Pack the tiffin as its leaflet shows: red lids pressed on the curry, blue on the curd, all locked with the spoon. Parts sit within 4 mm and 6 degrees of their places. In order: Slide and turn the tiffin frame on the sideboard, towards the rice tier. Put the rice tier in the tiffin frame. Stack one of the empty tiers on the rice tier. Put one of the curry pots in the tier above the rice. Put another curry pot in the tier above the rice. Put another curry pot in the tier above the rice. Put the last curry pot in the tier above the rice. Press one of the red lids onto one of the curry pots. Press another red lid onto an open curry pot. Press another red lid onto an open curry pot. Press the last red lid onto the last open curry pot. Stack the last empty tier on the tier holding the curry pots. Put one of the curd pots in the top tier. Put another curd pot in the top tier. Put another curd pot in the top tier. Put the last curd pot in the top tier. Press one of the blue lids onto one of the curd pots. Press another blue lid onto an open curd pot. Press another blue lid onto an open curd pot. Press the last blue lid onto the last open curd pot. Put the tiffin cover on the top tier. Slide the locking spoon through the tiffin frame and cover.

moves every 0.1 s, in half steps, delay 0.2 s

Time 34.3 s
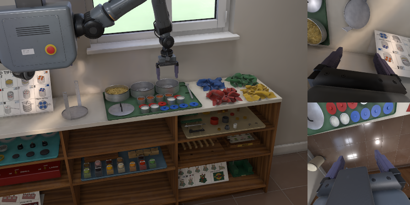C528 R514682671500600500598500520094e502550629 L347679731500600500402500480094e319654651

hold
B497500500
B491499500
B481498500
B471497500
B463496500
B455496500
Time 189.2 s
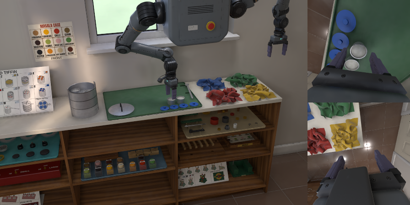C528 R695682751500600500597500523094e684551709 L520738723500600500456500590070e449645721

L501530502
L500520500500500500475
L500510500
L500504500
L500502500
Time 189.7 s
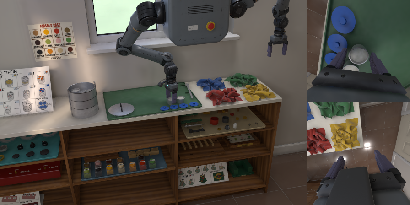C528 R695682751500600500597500523094e684551709 L520745723500600500456500590070e450647720

hold
hold
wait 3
L500488500
L497472500
L485456494500498500500
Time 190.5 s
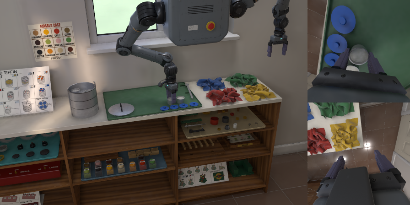C528 R695682751500600500597500523094e684551709 L520745723500600500456500590055e450647719

L466448487500494500500e465474498
L440452477500488500500e441466481
L418462469498482501500e420462457
L407468462500480500500e411456436
L406470461500480500500
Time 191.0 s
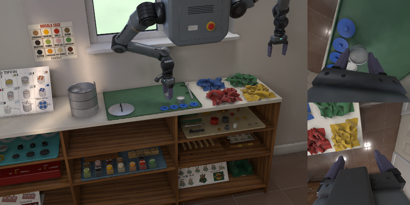C528 R695682752500600500597500523094e684551709 L513734720500600501451500587055e441642718

L403470461500480500500
L404470462500480500500
L404470462500480500500
L406470461500480500500
L404470462500480500500
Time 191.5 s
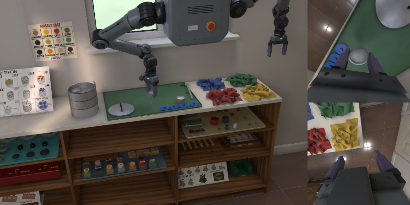C528 R695682751500600500597500523094e684551709 L486725710500600500435500576055e417627696

L404470462500480500500
L404470462499478498500
L404468462500478500500
L404468462500480500500
L406470461500480500500
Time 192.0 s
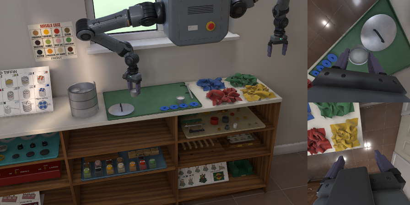C528 R695682751500600500597500523094e684551709 L459716699500600500421500562055e406605665

L404470462500480500500e521436415
L403470463500480500500
L404470462500480500500
L403470461498478501500
L403468463498478501500
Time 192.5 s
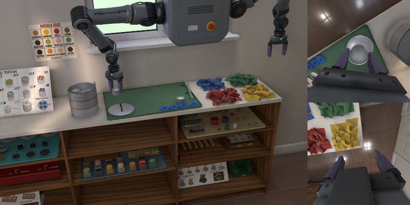C528 R695682751500600500597500523094e684551709 L433708689501600500411500545055e410585640

L402470469501480502500
L399476482501484502500e513490479
L396482500500488500500
L398490521500492500500
L404498537
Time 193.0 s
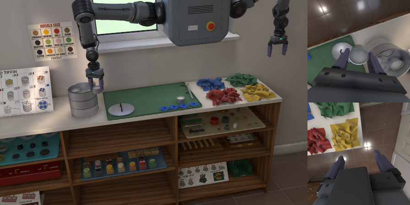C528 R695682751500600500597500523094e684551709 L405700680500600501404500527055e416576630

L413502543498500501500
L425504541
L447502530
L468500518
L485500507
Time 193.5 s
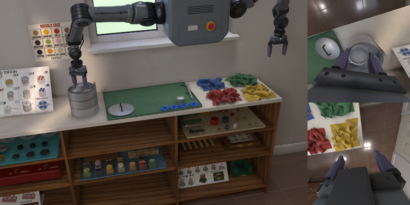C528 R695682751500600500597500523094e684551709 L380699689501600500403500524055e410583640

hold
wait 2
L500500500
L500502500
L500510500
L500520500
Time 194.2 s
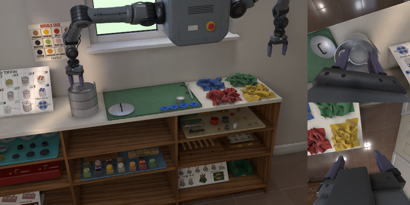C528 R695682751500600500597500523094e684551709 L376699692500600500403500524055e409585643

L500540500
L500556500
L500554500
L500544500
L499530498
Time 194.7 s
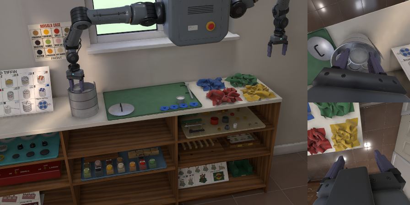C528 R695682751500600500597500523094e684551709 L376708692500600500403500524055e408588647

L500518500500500500510
L500508500500500500508
L500504500
hold
hold
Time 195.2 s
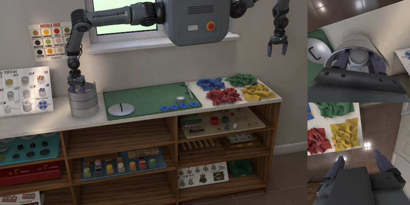C528 R695682751500600500597500523094e684551709 L376715692500600500403500524055e407591650

hold
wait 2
L500488500
L500472500
L498448501
L503432500
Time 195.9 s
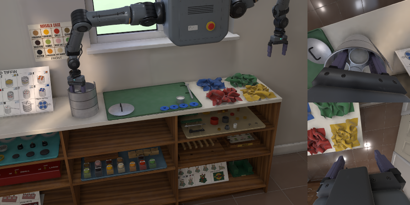C528 R695682751500600500597500523094e684551709 L376715692500600500403500524063e407591650

L515434503e512476464
L532448507e511484470
L561472515e509488477
L583494520500500500507
L597508521
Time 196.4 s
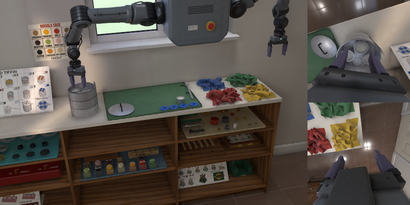C528 R694682751500600500597500523094e684550709 L379699692500600500403500524063e410584641

L601514523
L601520523
L601524523
L601524523
L601524523
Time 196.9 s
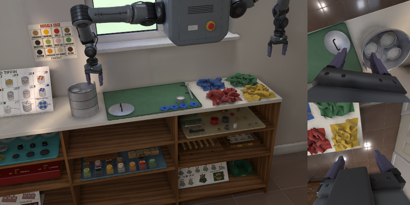C528 R695682751500600500597500523094e684551709 L405701698499600500403499524070e410584641

L601526523
L601526523
L601524523
L601524523
L600526524
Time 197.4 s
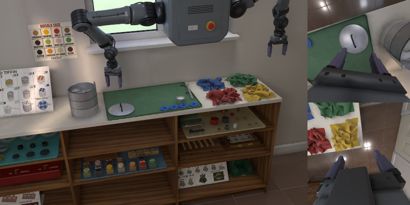C528 R695682751500600500597500523094e684551709 L434708704500600500403500524070e406592652

L600526524e501562587
L601524523
L600524524
L602526520
L600526521
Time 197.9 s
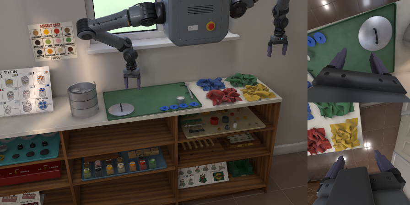C528 R695682751500600500597500523094e684551709 L462715711500600500403500524070e407609675

L601524523
L601524523
L601524523e576560590
L600526521e584550586
L600524524e590536591
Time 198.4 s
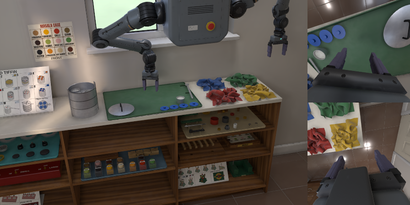C528 R695682751500600500597500523094e684551709 L490722717500600500403500524070e421630702

L601524523e597528586
L601524523e602518580
L599526520e600516562
L589526520e589522539
L575528516e573524520
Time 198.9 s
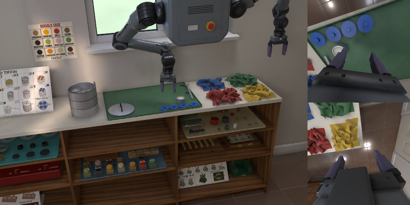C528 R695682751500600500597500523094e684551709 L518729723500600500403500524070e448640725

L547526510
L522522505
L507512502
hold
hold
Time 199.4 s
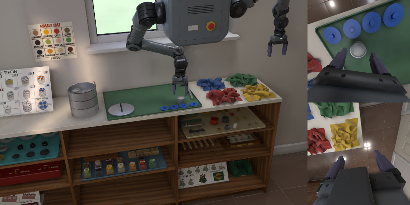C528 R695682751500600500597500523094e684551709 L535736726500600500403500524070e465645731

hold
L500508500
L500516500
L500526500
L500534500
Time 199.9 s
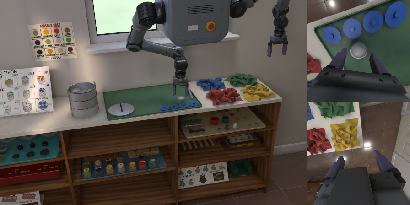C528 R695682751500600500597500523094e684551709 L536738727500600500403500524070e465645730

L500530500
L500518500502500499475
L500510500
hold
L500502500
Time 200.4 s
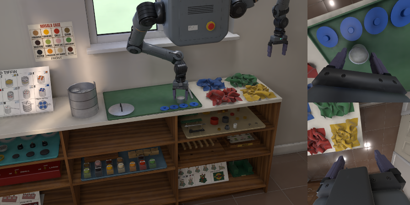C528 R695682751500600500597500523094e684551709 L536745727500600501403500524070e466648728

hold
hold
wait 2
L500488500
L497474500
L485458497
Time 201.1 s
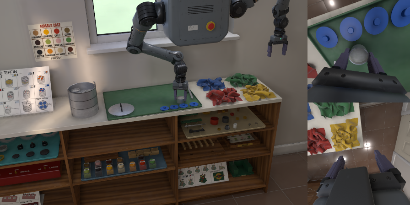C528 R695682751500600500597500523094e684551709 L536745727500600501403500524055e466648728

L468448493e464476506
L440454484e439468498
L417464478e417468480
L403470473e404466465
L400472473e402460456
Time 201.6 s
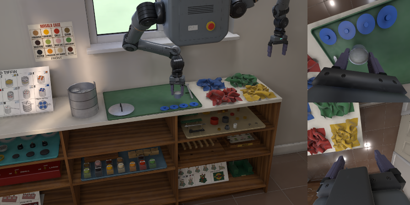C528 R695682752500600500597500523094e684550709 L528734725500600501403500524055e457643729

L402472475e403454448
L400472473e404450437
L400472473e408444426
L400472473e413440413
L402472475e420436403
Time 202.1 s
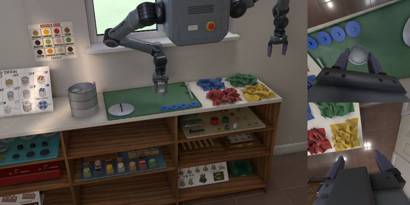C528 R695682751500600500597500523094e684551709 L501726718500600501403500524055e430631715

L402472472e431434394
L402472475e443434386
L402472475e456432383
L400472473e470432382
L400472473e483434385
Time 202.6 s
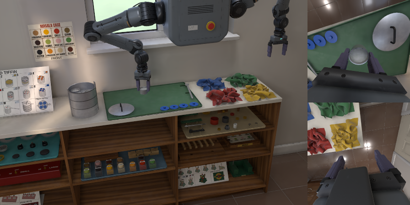C528 R694682751500600500597500523094e684551709 L473718710500600501403500524055e409614688

L400472473
L402472475
L402472475
L400470473
L400470473
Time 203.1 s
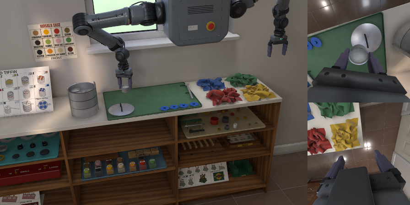C528 R695682751500600500597500523094e684551709 L445710703500600501403500524055e406596656

L400472473
L401474478e519482451
L399474484e515490467
L399478503e504498492
L400484523
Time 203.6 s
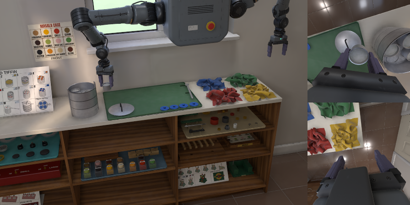C528 R695682751500600500597500523094e684550709 L418702696501600501403500524055e411587637

L410492548
L418500564
L429504568
L443502560
L459502541
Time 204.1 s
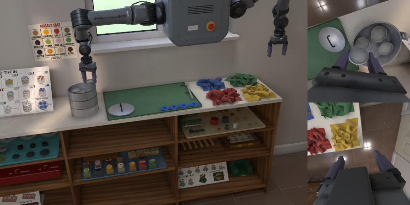C528 R695682751500600500597500523094e684551709 L392699705501600501403501524055e408589645

L475502526
L489500512
hold
hold
L500500500
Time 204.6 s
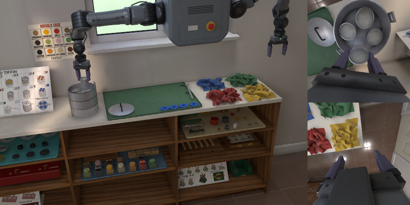C528 R695682751500600500597500523094e684551709 L382699715500600501403500524055e406593655

hold
L500504500
L499514498
L499532498
L500550500
L501554502
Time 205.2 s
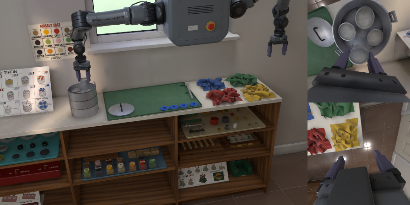C528 R695682751500600500597500523094e684551709 L382702715500600501403500524055e406594656

L500550500
L500536500
L500522500
L500512500500500500510
L500506500500500500508
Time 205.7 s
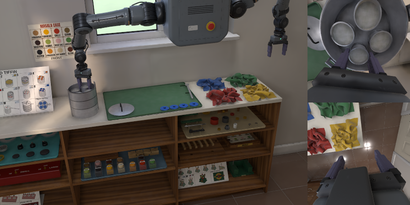C528 R695682751500600500597500523094e684551709 L382714715500600501403500524055e405598662

L498502501
hold
L500500500
hold
hold
